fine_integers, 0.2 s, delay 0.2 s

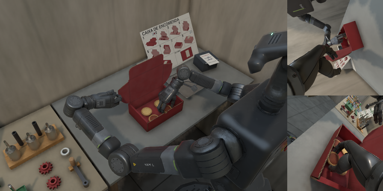R 450 -43 876, 2 0 -100, 2 100 0, 52, tips 15 13 124, 23 79 125, 7 80 125, -10 41 59, -21 41 53. L 575 218 1031, 60 -68 -42, 75 66 0, 40, tips 15 -19 124, 24 -74 125, 6 -74 125, -10 -40 66, -22 -40 59. Base. Camera -142 593 1838, 55 -44 -71, -63 -78 0
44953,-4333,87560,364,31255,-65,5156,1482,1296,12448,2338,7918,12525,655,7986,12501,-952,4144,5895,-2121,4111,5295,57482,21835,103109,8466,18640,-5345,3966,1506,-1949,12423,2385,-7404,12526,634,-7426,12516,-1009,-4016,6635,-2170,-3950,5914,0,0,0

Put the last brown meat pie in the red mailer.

44952,-4360,85787,376,31236,-52,5181,1481,1182,12449,2339,8023,12527,655,8090,12502,-959,4156,5889,-2091,4114,5279,57488,21849,103106,8465,18645,-5353,3957,1548,-1916,12420,2414,-7401,12523,631,-7432,12512,-1013,-4034,6628,-2153,-3951,5919,-10,9,0
